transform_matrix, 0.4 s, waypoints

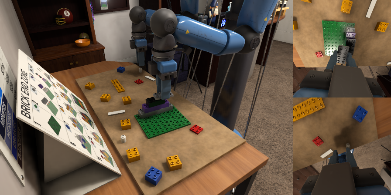R 348 -207 78, 0 1 -100, -25 -97 -1, 27. L 458 152 112, 0 0 -100, -23 -97 0, 31. Base. Camera 776 605 446, -41 -74 -54, -86 51 -4
right matrix: 0.969 -0.248 -0.001 0.348 -0.248 -0.969 0.008 -0.207 -0.002 -0.008 -1.000 0.078; gripper: 0.027
left matrix: 0.973 -0.233 -0.002 0.458 -0.233 -0.973 0.003 0.152 -0.003 -0.003 -1.000 0.112; gripper: 0.031
base: 0.000 0.000 0.000

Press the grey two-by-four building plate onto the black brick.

right matrix: 0.967 -0.253 -0.001 0.340 -0.253 -0.967 -0.001 -0.228 -0.001 0.001 -1.000 0.060
left matrix: 0.992 -0.127 -0.003 0.467 -0.127 -0.992 0.006 0.126 -0.004 -0.005 -1.000 0.108; gripper: 0.000
